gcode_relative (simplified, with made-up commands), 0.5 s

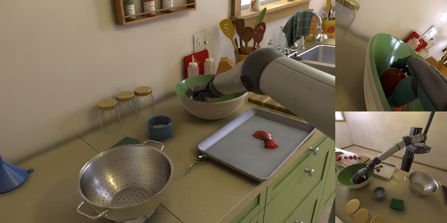R 320 -799 51, 10 -33 -94, 29 -89 34, 86, tips 12 -1 125, 21 100 126, 4 100 125, -13 100 121, -28 98 106. Camera 351 234 567, 9 -88 -46, -100 -6 -8

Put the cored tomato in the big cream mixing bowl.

G91 G1 X-0.5 Y2.3 Z27.4 A0.0 B0.0 C0.0 S95.9
M100 (thumb) 2.3 -3.3 -0.5
M100 (middle) 0.0 -1.3 0.0
